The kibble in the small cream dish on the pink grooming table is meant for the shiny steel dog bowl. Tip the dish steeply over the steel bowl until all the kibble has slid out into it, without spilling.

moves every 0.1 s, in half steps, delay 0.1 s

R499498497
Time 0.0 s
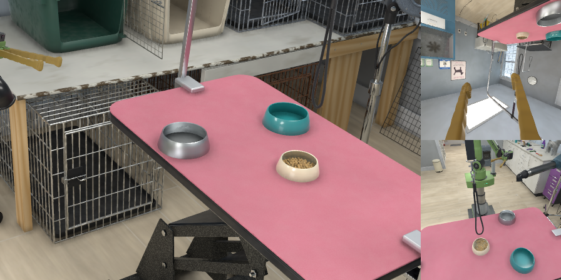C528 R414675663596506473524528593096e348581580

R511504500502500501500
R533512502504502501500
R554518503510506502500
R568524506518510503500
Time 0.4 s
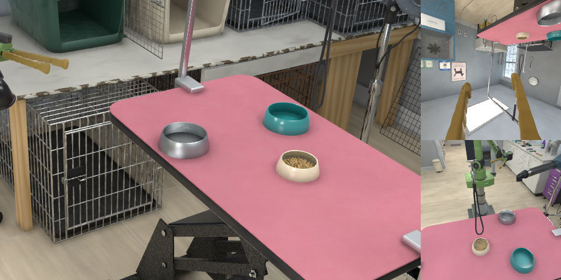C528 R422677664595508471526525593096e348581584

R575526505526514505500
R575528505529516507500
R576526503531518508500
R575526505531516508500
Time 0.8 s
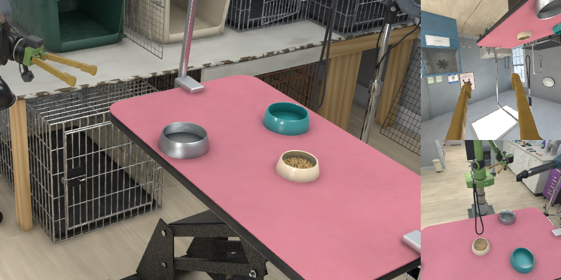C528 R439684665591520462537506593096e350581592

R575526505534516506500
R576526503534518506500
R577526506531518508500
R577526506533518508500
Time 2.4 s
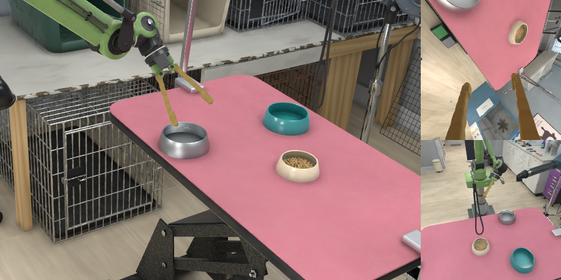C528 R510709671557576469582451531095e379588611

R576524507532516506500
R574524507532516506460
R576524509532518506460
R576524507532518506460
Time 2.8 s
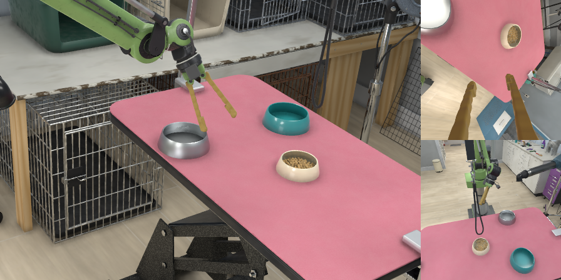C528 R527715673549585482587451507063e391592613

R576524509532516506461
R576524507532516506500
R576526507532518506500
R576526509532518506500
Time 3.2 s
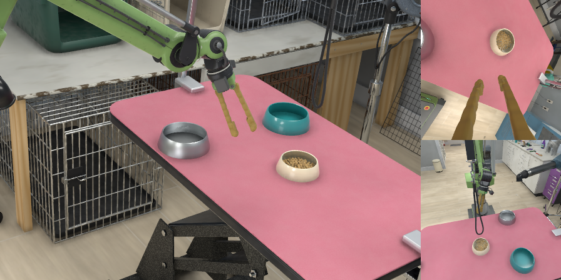C528 R545721676543590497589457484027e405599615

R575526511532518506500
R575526511532518506500
R575528511532516506500
R573528510533516504500
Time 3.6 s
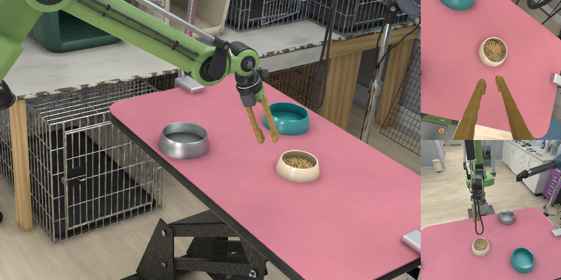C528 R562728679538591513587469463024e419608615

R577530512533518504500
R578532514532518506500
R577536516528514506500
R573538515518510503500
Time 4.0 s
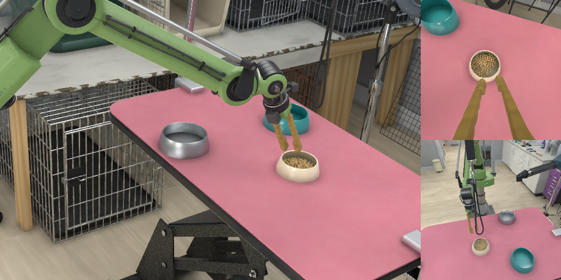C528 R580736682537588529582484446024e433620615

R563532515511504500500
R551528513
R529518507
R510504502
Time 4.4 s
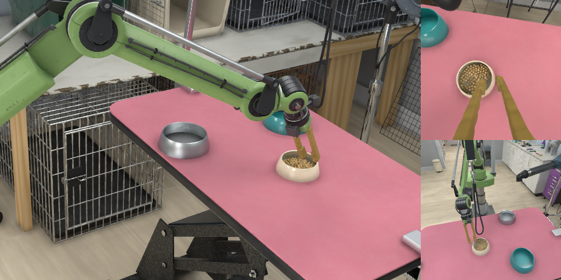C528 R591743685537587532582487444024e442631617

hold
R499496497
hold
hold
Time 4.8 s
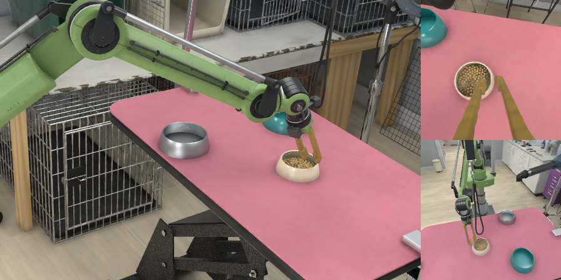C528 R592743685537587532581486444024e442631617

hold
R498494499
R498492499
hold
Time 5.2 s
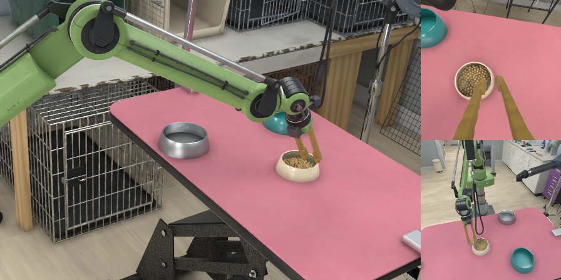C528 R591742685537587532581486444024e442631617

hold
hold
R506514500
R516530504
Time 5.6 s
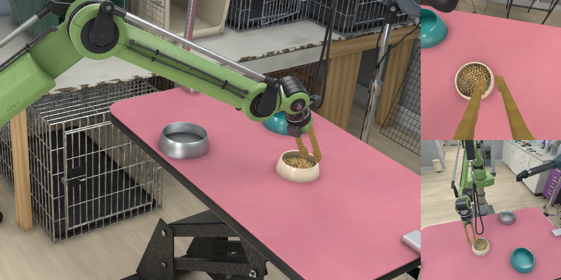C528 R592743685537587532581486444024e443632617

R521540508
R517538511
R513530511
R510522508
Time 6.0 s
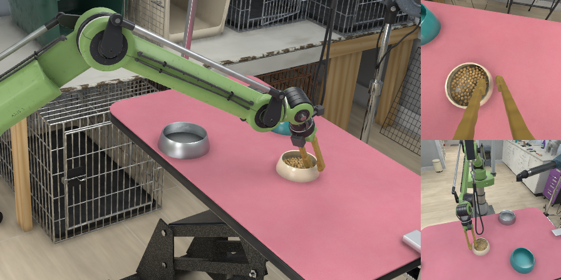C528 R596752688537587532582486444024e448639619

R505510504
hold
hold
R498496499500502500476
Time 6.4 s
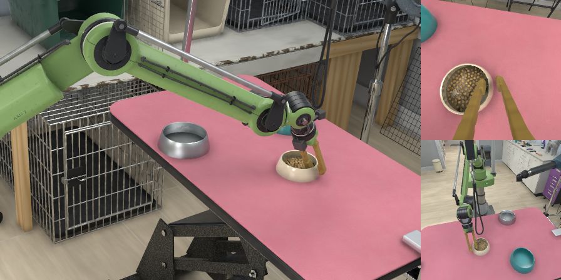C528 R597754688537587532581486444024e449641620

hold
hold
hold
hold
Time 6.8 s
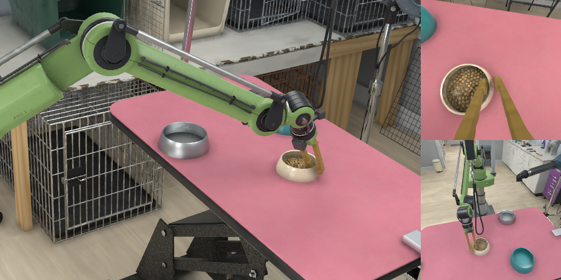C528 R597754689537587532581486443007e448641620

hold
hold
hold
hold
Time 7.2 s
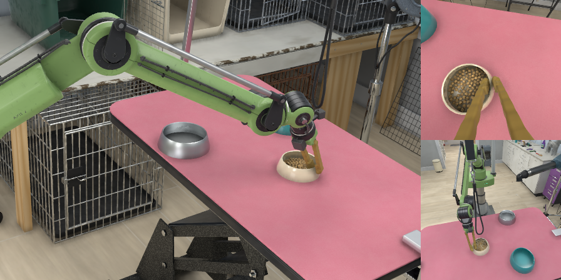C528 R597754688538587532581486443006e448641620

hold
R496478499
R489456500502498501500
R474438507502490501500
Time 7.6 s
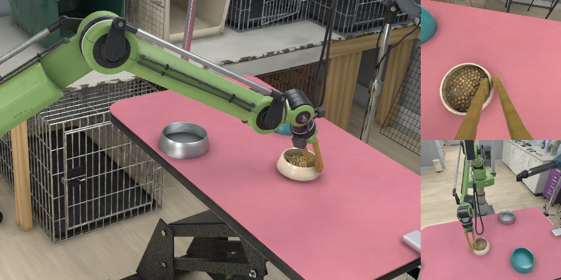C528 R596750689538587532581486444005e447638620

R463432514500480500500
R454440519500472500500
R448450523502466501500
R444458528502462501500
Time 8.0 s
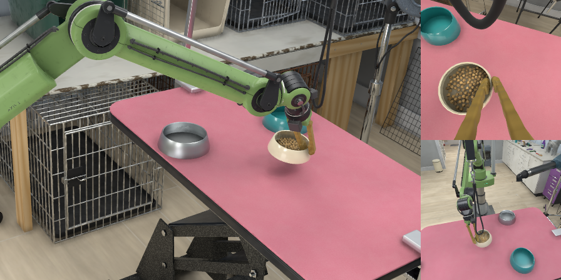C528 R587738693531587538591485461005e441629618

R442464529502462501500
R441468527497466497500
R444472524490468492500
R450474520485470488500
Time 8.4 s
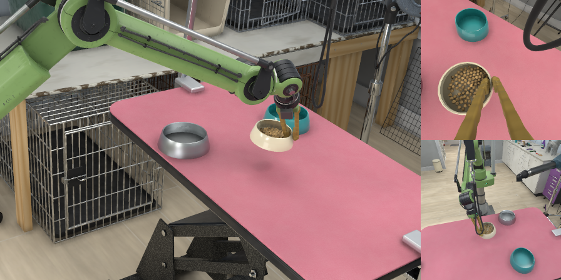C528 R574732699523588542597480488005e435623619

R457474518482474485500
R459476519480476484500
R457478518479476483500
R457482518478476485500
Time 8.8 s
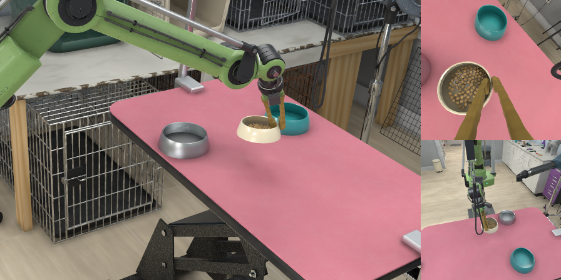C528 R565728703527590533594467511004e426616621

R454484519477474487500
R452488520476474489500
R447490521475474493500
R445490520474476496500
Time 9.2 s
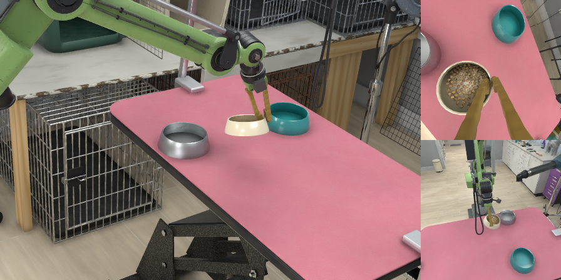C528 R554726708530593522586463536004e419611625

R445492520474476496500
R444498519473478498500
R442500517470480501500
R442502517467482502500
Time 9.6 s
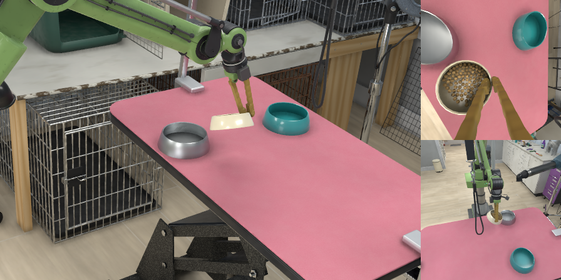C528 R542726712530595507577472558004e413610630

R441502516466486500500
R439502513467490498500
R438504511468496499500
R439504509477500500500
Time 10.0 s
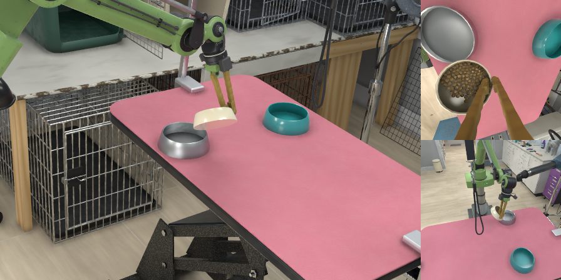C528 R529728715532594485571486569004e408610637

R446502507485502501500
R464498504
hold
hold
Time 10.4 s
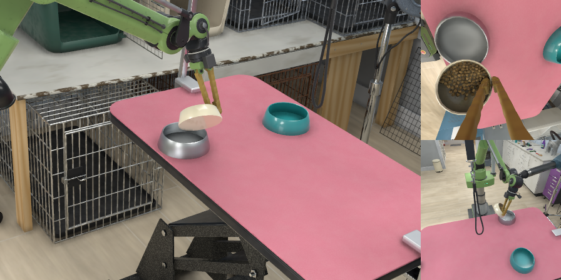C528 R522729716532592479572490569004e406610639

hold
hold
hold
hold
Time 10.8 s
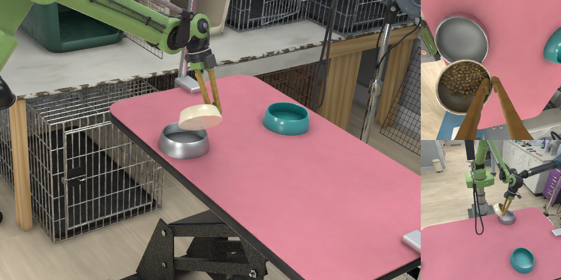C528 R522729716532592479572491569004e406610639

hold
hold
hold
hold
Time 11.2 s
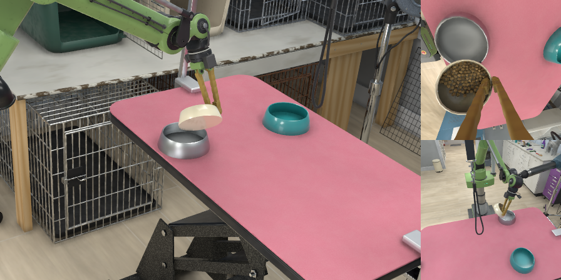C528 R522729716532592479572490569004e406610639

R496492500491496496500
R494490504483492489500
R493488506481488482500
R494488504480486480500
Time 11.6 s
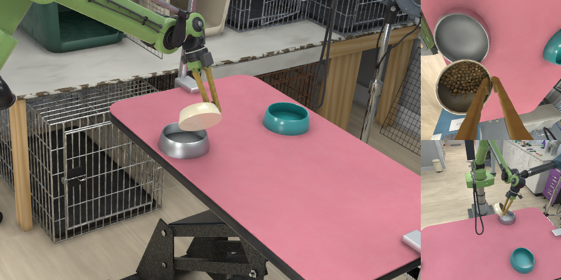C528 R521728717541587473567492574004e404610642

R494488504481484478500
R493490506482482474500
R493492506482482474500
R491492507482486474500
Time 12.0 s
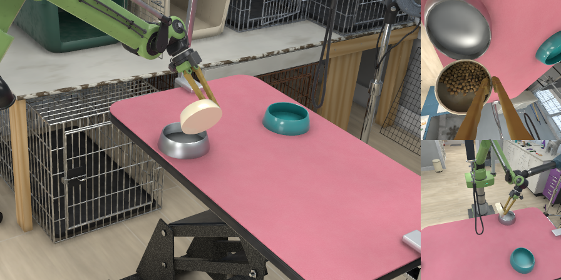C528 R520726718561573469554491584003e399610645

R490496509477490476500
R490498509474494477500
R489500511474498479500
R488500510473500481500
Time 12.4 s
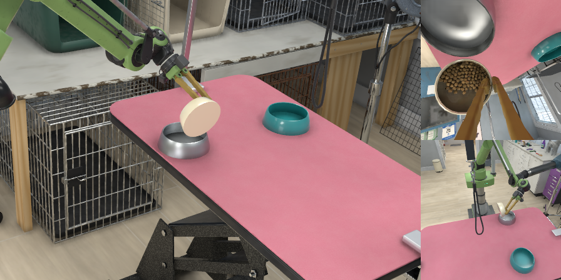C528 R519727721575554461548497588003e399614652

R488500510475502482500
R490502509477502483500
R491504507479500483500
R493502506478500485500
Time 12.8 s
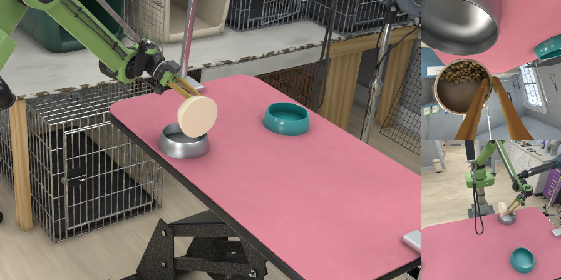C528 R517728723581536453548505587003e400622661

R493502506480500486500
R493502506480500486500
R492502503480502486500
R494502504479502483500
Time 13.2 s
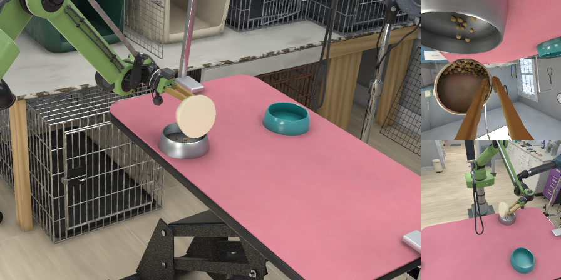C528 R516729724584519449550513586003e401631668

R493502506479500483500
R492500505480500486500
R492500505480500486500
R493500506478500485500
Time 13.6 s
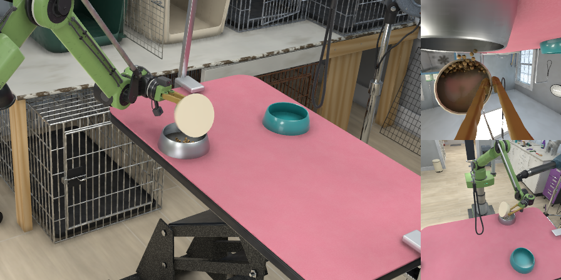C528 R514730726585500447552520583003e403640674

R493498506478500485500
R492494505480500484500
R493476508480500484500
R493458508480500486500
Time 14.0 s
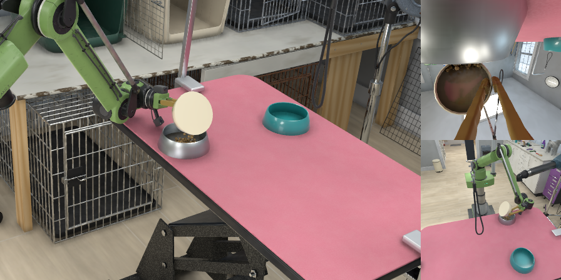C528 R513728728584482448555526579003e405647678

R492450505482500487500
R494452504482500487500
R496458505483500487500
R494464504486500491500
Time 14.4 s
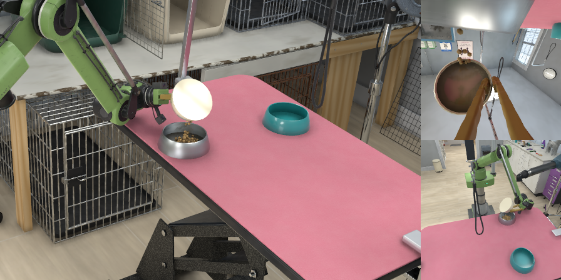C528 R512719729581467452558531576003e406647678

R495478502491500495500
hold
R499496497
hold
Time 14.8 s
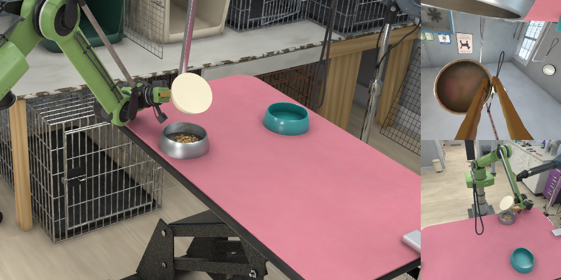C528 R512716730580463453559532574003e406647678

hold
hold
R498498499
hold
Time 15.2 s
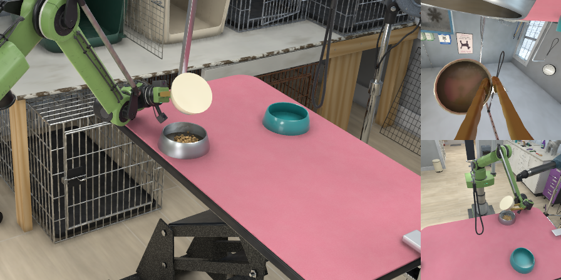C528 R512716730580463453559532575003e406647678

R498498499
hold
hold
R518486492504500500500
R536478484513502500500
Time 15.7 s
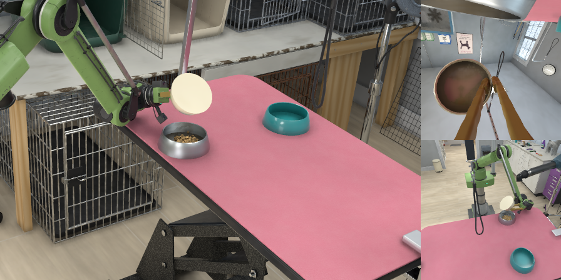C528 R513716729580464452559531575003e406647677

R542476480521504501500
R537478482525506501500
R538482480530508501500
R541484477534508500500
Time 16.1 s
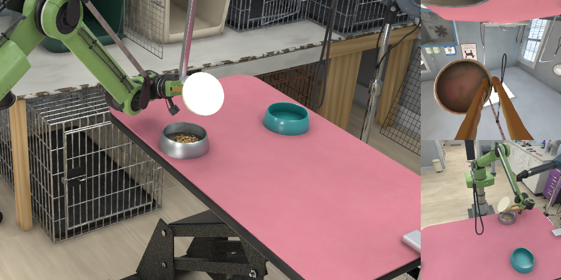C528 R523712725578475442562515577003e409644674

R541486477534506500500
R541488477533506502500
R541490477533508502500
R541492477535508503500
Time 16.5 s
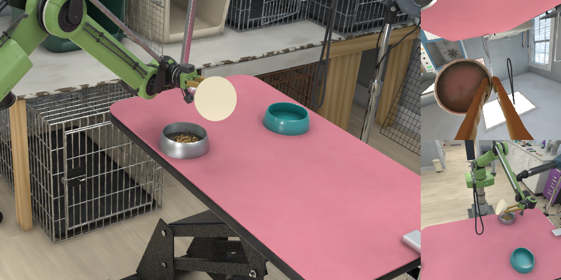C528 R532710720574493433567494574003e412641669

R541494477534506500500
R541496477534506500500
R541498477533506502500
R540498474533508502500
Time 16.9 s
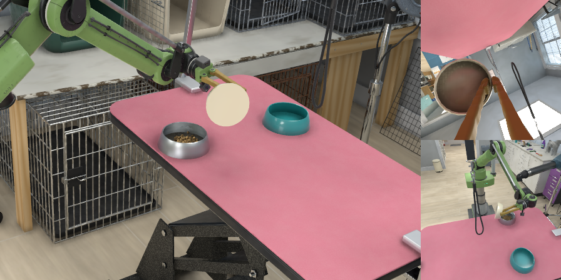C528 R542710715570513430571475566003e415638664

R537500476536508501500
R540504474536506501500
R540506474533506502500
R539506476533506502500
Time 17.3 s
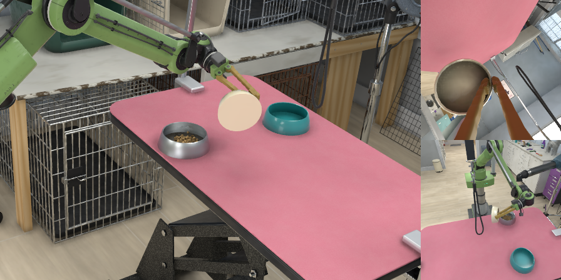C528 R551712710565533432575459552003e418634659

R538508478533506502500
R537508476536508501500
R536510477536508501500
R537512476535506503500
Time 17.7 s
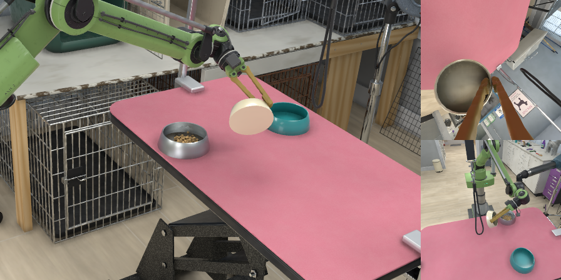C528 R560715705561551440578447534003e421632652

R536512477533506502500
R536514477536508501500
R536518477536508501500
R534518477536506501500
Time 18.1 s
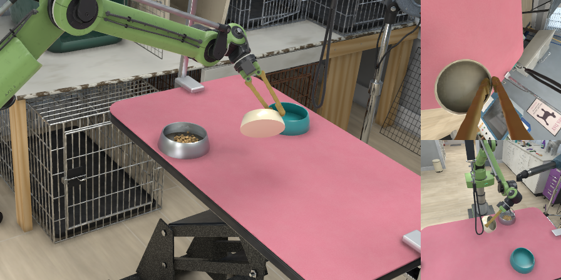C528 R569720700557567453580441513003e425629646

R534518479536506501500
R533520480536506501500
R533522480536506501500
R533524480535508503500
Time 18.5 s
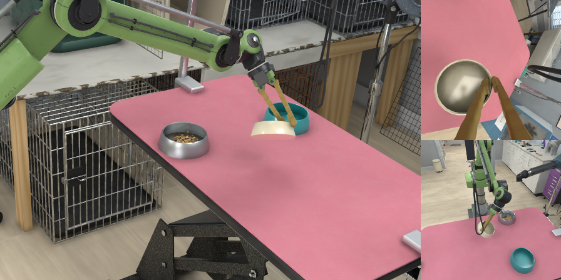C528 R577726695555578470580440492003e428627638

R532526482535508503500
R532528482536506501500
R530528482536506501500
R529530485536506501500
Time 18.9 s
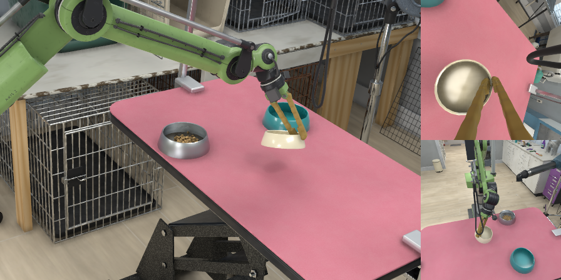C528 R585733692553584489579446472003e433627631

R528534487536508501500
R526534486536508501500
R526540486532506501500
R528546487527504502500
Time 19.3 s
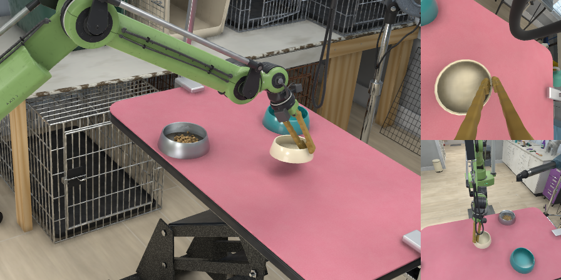C528 R592742689553584508577456454003e438630626

R522548491516502502500
R516544491506502500500
R508534497502500501500
R503522497
